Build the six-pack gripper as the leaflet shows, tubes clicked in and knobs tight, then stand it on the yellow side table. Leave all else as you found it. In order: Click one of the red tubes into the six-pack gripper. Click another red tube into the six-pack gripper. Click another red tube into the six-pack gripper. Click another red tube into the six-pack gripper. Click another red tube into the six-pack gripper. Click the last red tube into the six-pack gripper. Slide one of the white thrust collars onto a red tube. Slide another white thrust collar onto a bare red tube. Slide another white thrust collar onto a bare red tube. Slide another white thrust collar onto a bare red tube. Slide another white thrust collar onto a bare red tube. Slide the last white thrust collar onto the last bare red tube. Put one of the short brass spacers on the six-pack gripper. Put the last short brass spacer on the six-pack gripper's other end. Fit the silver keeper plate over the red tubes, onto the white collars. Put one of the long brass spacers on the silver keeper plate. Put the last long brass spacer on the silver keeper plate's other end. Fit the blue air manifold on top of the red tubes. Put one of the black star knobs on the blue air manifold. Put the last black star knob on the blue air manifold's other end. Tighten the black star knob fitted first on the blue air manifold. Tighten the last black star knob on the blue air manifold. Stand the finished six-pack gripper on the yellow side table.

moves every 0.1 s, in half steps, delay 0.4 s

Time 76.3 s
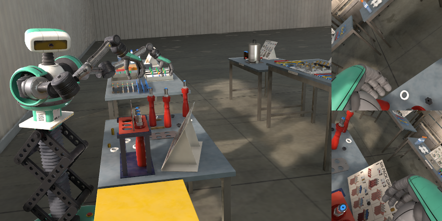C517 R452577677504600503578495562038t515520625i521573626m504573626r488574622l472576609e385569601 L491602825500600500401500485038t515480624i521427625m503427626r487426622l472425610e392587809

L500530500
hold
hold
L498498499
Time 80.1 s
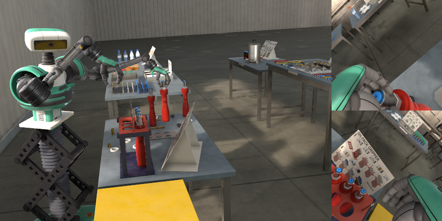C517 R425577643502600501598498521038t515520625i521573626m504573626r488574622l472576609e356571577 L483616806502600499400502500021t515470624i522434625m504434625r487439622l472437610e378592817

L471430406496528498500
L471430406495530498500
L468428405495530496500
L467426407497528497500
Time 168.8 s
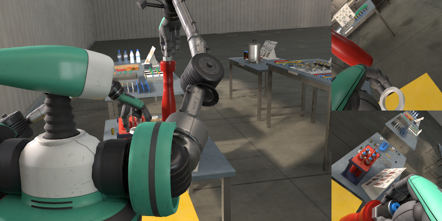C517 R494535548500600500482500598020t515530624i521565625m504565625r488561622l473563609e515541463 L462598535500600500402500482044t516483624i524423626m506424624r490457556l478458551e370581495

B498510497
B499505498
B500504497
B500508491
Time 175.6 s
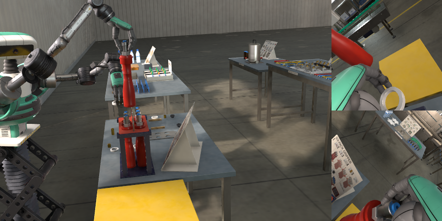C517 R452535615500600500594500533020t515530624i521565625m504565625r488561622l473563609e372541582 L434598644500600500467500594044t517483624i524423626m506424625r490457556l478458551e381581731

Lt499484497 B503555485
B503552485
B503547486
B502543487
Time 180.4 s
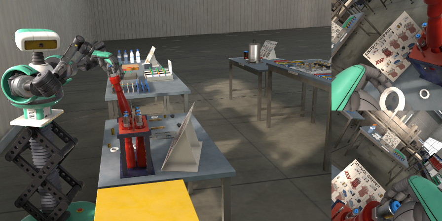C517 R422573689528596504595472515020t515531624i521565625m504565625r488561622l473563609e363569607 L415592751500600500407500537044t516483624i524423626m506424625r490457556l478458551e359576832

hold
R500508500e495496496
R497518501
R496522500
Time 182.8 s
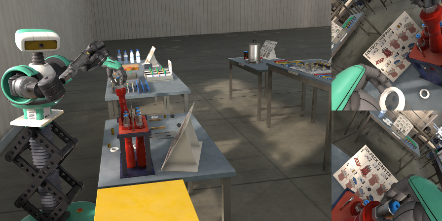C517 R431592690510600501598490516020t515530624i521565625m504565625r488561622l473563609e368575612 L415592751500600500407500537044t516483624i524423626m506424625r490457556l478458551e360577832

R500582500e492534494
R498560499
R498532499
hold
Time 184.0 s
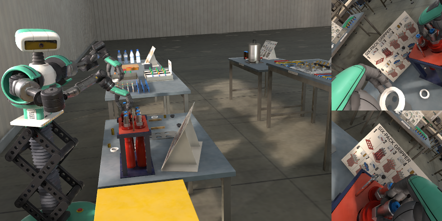C517 R433624691506600501599494515020t515530624i521565625m504565625r488561622l473563609e365587611 L414592751500600500407500537044t516483624i524423626m506424625r490457556l478458551e359577832

R498498499
hold
hold
R500512500t504532487i498478491m501490496
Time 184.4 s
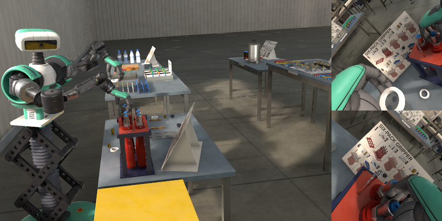C517 R433627690506600501599494515020t515530624i522565625m504565625r488561622l473563609e365588610 L414592751500600500407500537044t516483624i524423626m506424625r490457556l478458551e359577832

R500528500t505535484i498476489m501489495
R500534500t505537483i498474489m501488495r500498500l500498500
R498528499
R498526499
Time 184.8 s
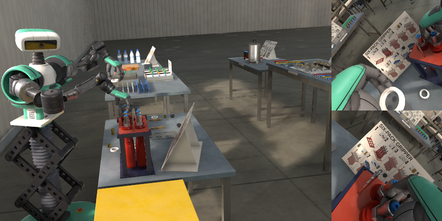C517 R433627690506600501599494515020t515530624i522565625m504565625r488561622l473563609e365589610 L414592751500600500407500537044t516483624i524423626m506424625r490457556l478458551e359577832

R496534498
R499534497t505536484i502475490
Rt505537482i502477492m501488496
hold
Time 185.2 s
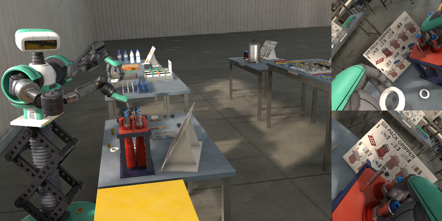C517 R434631691507600501599493516020t515531624i518565625m504565625r488559622l473561609e365591610 L414592751500600500407500537044t516483624i524423626m506424625r490457556l478458551e359577832

R498528499
R500510500
R500492500
R500488500
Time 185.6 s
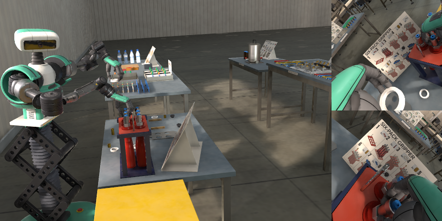C517 R433632690508600501599492515019t516532623i523566625m504566625r488559622l473561609e364591610 L414592751500600500407500537044t516483624i524423626m506424625r490457556l478458551e359577832

Rt503534484i498477492
Rt503533485i498479492m500489496
Rt503531486i498480493
Rt502529488i498481493m500490496
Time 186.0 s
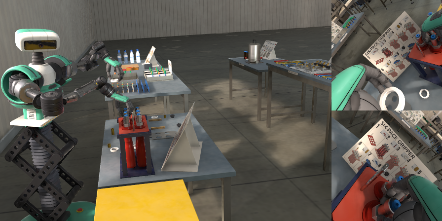C517 R433631690506600501599494515019t516533623i522566626m504566625r488559622l473561609e365591611 L414592751500600500407500537044t516483624i524423626m506424625r490457556l478458551e359577832

R500494500t501515495i499490497m501495498
Rt500501500i501500500m501500500
Rt500499500i501501500m501501500r500501500l500501500
R498494499i500502500m500502500r500502500l500502500
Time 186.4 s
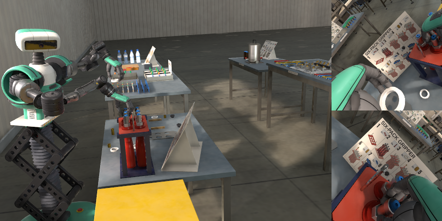C517 R433631690506600501599494515019t516532624i522567626m503566626r488559622l473561609e365591611 L415592751500600500407500537044t516483624i524423626m506424625r490457556l478458551e359577832

Rt500499499i500502500m500502500r500503500l500503500
Rt500498500i500503500m500503500r500504500l500504500
Rt500490500i499507500m500508500r500513500l500510500
Rt499491500i499505499m500506499r500512500l500510500
Rt499493500i499502499m500502499l500510500
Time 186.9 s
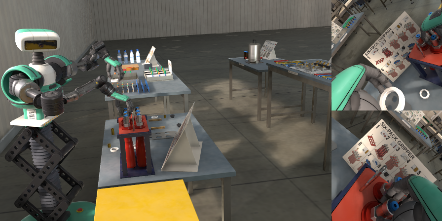C517 R433630690506600501599494515024t516530624i522569626m504569626r488560622l473562609e365591610 L414592751500600500407500537044t516483624i524423626m506424625r490457556l478458551e359577832

hold
R500482500e503486499
R500450500e506472501
R499414502e508462501
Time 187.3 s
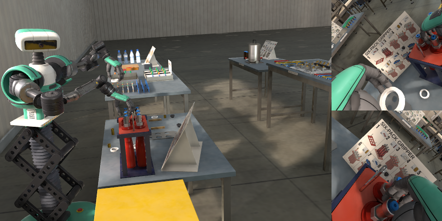C517 R433630690506600501599494515039t516521624i522574625m504575625r487573622l472573609e365591610 L414592751500600500407500537044t516483624i524423626m506424625r490457556l478458551e359577832

R497394501e512454507
R497382501
R497380501
R499380502 L510504478500502500500
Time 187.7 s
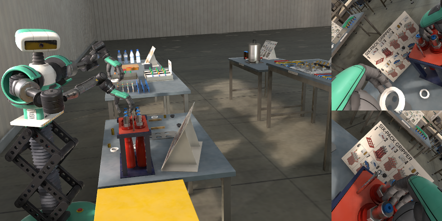C517 R433622690506600501599494515039t515520624i521574625m504573625r487574622l472576609e366586611 L414592751500600500407500537044t516483624i524423626m506424625r490457556l478458551e359577832

R500382500 L527512438500504500500
R500380500e510440522 L545520404500506500500e594514435
R501380498 L550524391500508500500e594508421
R500380500 L548524390500508500500
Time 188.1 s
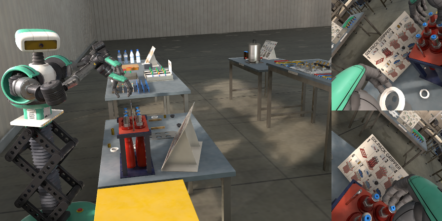C517 R433598690506600501599494515039t515520624i521574625m504573625r487574622l472576609e368577613 L415592750500600500407500537044t516483624i524423626m506424625r490457556l478458551e361577831

R497382501 L548522392501508498500
R497380501 L548522392499508497500
R497380501 L548522392499508497500
R497382501 L548522392499506497500
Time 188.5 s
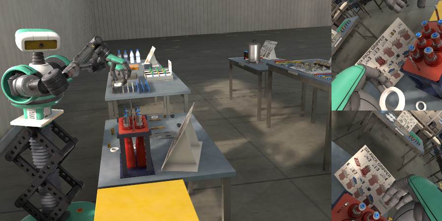C517 R434575690506600501599494515039t515520624i521574625m504573625r487574622l472576609e370565618 L424597730499600500409499542044t516483624i524423626m506424625r490457556l478458551e379579816

R498382499 L550522391499506497500
R498380499e489426550 L550522391499508497500e535496406
R497380501e482424555 L549522393499508497500
R497406501 L549520395499508497500
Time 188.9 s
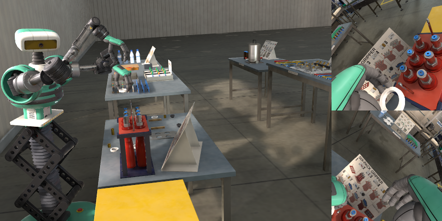C517 R433551691506600500599494515039t515520624i521574625m504573625r487574622l472576609e371553626 L434601709499600501412499547044t516483624i524423626m506424625r490457556l478458551e391581797

R497450501 L549520393498506499500
L550522391498508499500
R502500496 L551522389499508497500
L545528404
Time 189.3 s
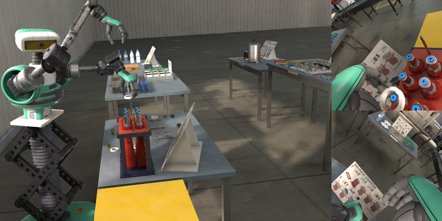C517 R433528691506600500599494516039t515520624i521574625m504573625r487574622l472576609e369539636 L444605687499600501414499551044t516483624i524423626m506424625r490457556l478458551e397580777

L532540427497504497500e487500420
L521538457t501484498i499508499m500510497e489500456
L512520483
L505502498499500497500
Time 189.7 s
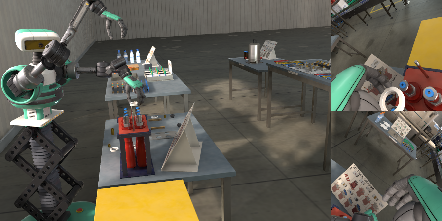C517 R433527690506600500599494515039t515520624i521574625m504573625r487574622l472576609e368538637 L453611666498600501417498556044t516483624i524423626m506424625r490457556l478458551e396579754

L501500503
hold
L500504500
L499526502
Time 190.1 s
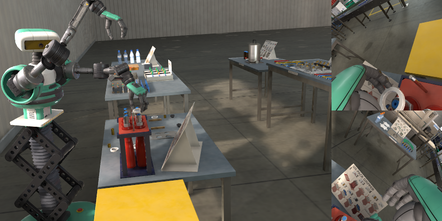C517 R433527691506600500599494515039t515520624i521574625m504573625r487574622l472576609e368538637 L456616660499600500418499557045t516483625i524423626m506425624r490457556l478458551e395579748

L498550504
L500568504
L500570500
L500560500
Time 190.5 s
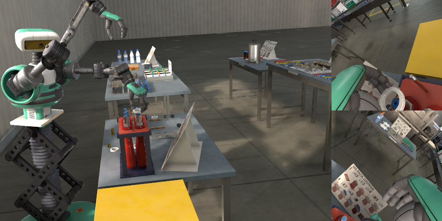C517 R433527690506600500599494515039t515520624i521574625m504573625r487574622l472576609e368538637 L456617660500600500418500557045t516483625i524423626m506425624r490457556l478458551e395580748

L498544499
L500524500
hold
hold
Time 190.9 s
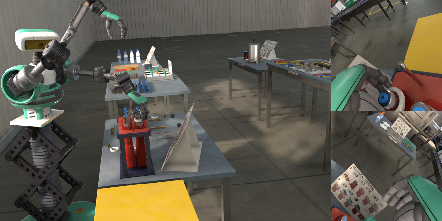C517 R433527690506600500599494515039t515520624i521574625m504573625r487574622l472576609e368538637 L456629661500600500418499557045t516483625i524423626m506425624r490457556l478458551e395585749

hold
Lt500491499i499504499m500505499
Lt501500500i500501500m500501500
Lt500501500i500499500m500499500
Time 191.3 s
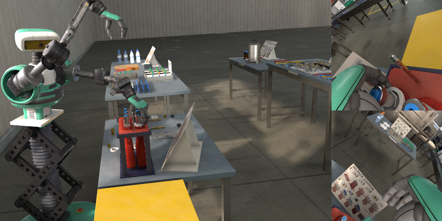C517 R433527690506600500599494515039t515520624i521574625m504573625r487574622l472576609e368538637 L456634661500600500418500557045t516483625i524423626m506425624r490457556l478458551e394589749

Lt500501500i500498500m500498500
Lt500501500i500497500m500497500
Lt500502500i500497500m500497500
Lt499505500i500495500m500494500r500502504l500501503
Lm500496501
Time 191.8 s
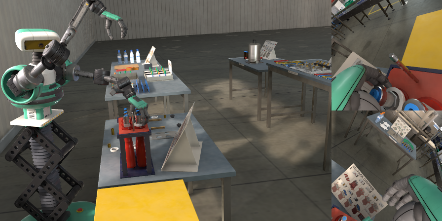C517 R433527690506600500599494515039t515520624i521574625m504573625r487574622l472576609e368538637 L456634661500600500418500557048t516486625i524422626m506424625r490457556l478458551e394589749

Lt499503500i500498500r500502507l501502506
Ll500501503
L499484502m500499500l500500503
L499456502t500499500r500500502l500500502
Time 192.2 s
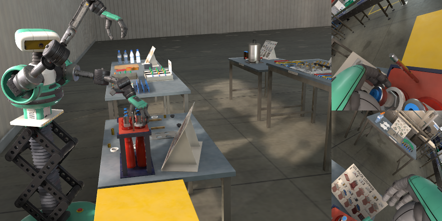C517 R433527690506600500599494515039t515520624i521574625m504573625r487574622l472576609e368538637 L456634661500600500418500557055t516489625i524418626m506419625r490458557l478459552e394588749

L500426500r500500502e506460501
L498406499r500500502
L498418499r500500502l501500501
L498452499
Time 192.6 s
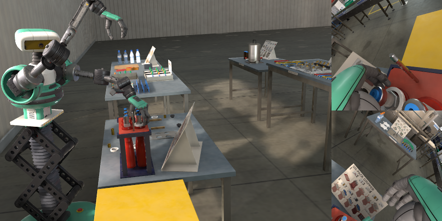C517 R433527690506600500599494515039t515520624i521574625m504573625r487574622l472576609e368538637 L456632661500600500418500557059t515490625i524417626m506417625r490459563l478460557e395587749

hold
Ll500501501
hold
hold
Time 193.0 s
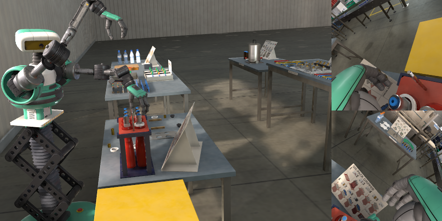C517 R433527690506600500599494515039t515520624i521574625m504573625r487574622l472576609e368538637 L456616661500600500418500557058t515490625i524417626m506416625r490459565l479460558e395580749

hold
Le499508497
Le497526492
L501498498e491540485
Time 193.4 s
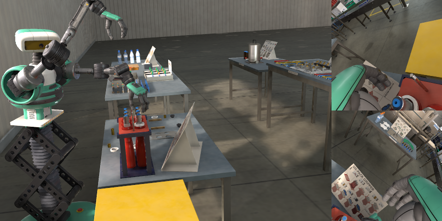C517 R433527690506600500599494515039t515520624i521574625m504573625r487574622l472576609e368538637 L456616661500600500418500557058t515490625i524417626m506416625r490459566l478461560e395580749

Le488546482
Le487542481
L498500499e484544478
Le483540475
Le482534477
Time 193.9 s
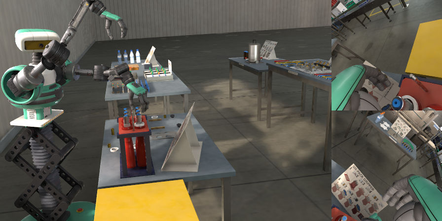C517 R433527690506600500599494515039t515520624i521574625m504573625r487574622l472576609e368538637 L456616661500600500418500557058t515490625i524417626m506416625r490459566l478461560e394586746

hold
hold
hold
L496482544500498500500t500505500i500495500m500495500e514506548
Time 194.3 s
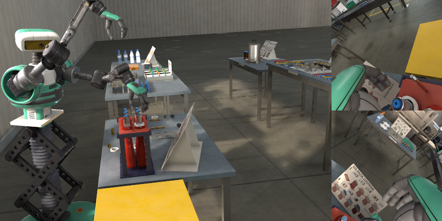C517 R433527690506600500599494515039t515520624i521574625m504573625r487574622l472576609e368538637 L456616661499600500418499557058t515490625i524417626m506416625r490459566l478461560e391594741

L492466588500496500500e528504595
L489460615500494500500m500496500e526506614
L486462616499494502500e516508603
L484466615499494502500
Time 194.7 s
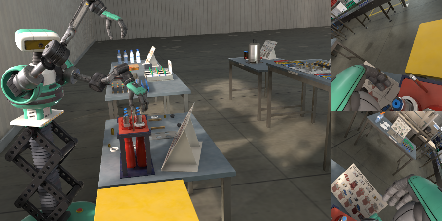C517 R433527690506600500599494515039t515520624i521574625m504573625r487574622l472576609e368538637 L456616661500600500418499557058t515490625i524417626m506416625r490459566l478461560e391595743

L484472615501494503500
L481482616501494503500
L481492618501494503500
L479504622501494503500
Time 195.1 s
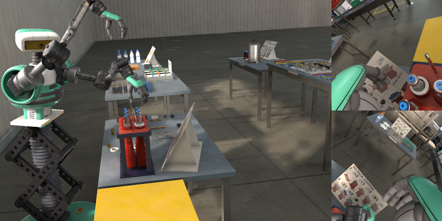C517 R433527691506600500599494515039t515520624i521574625m504573625r487574622l472576609e368538637 L454608683501600499415501553068t515494625i524412626m506412625r490459566l478461560e395597765

L478512619501494503500
L474522618501494503500
L473528615502494501500
L472534612502494501500
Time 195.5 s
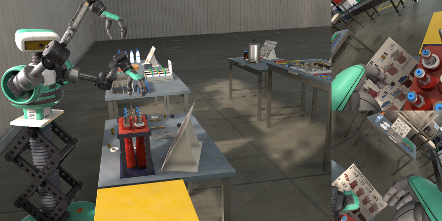C517 R433527690506600500599494515039t515520624i521574625m504573625r487574622l472576609e368538637 L450605706501600499413501549068t515495625i524412626m506412625r490459566l478461560e392602783

L472536612501492503500e431510596
L470538612499492502500e424512589
L469540611499492502500e416508586
L466546607501494503500
